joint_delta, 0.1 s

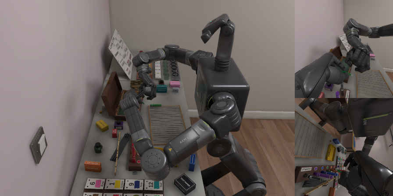R joints 66 61 -62 120 126 -68 -110, 338 -116 224, 33 55 -77, -83 55 4, 7, tips 17 31 107, 18 63 108, 7 44 74, -10 40 66, -22 38 59. L joints 65 31 -67 109 97 -44 14, 361 -90 234, -41 -53 -74, -52 80 -29, 0, tips 15 -38 124, 16 -55 126, 6 -45 63, -10 -43 56, -22 -41 51. Torso joints 313. Base. Camera 310 999 980, 1 -83 -56, -100 -2 2

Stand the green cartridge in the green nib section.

R530502522502518491546501t500500500i500500499m500500499r500500500l500500500 L535512510518494479541500t501491498i501508497m500500500r500500500l501501501
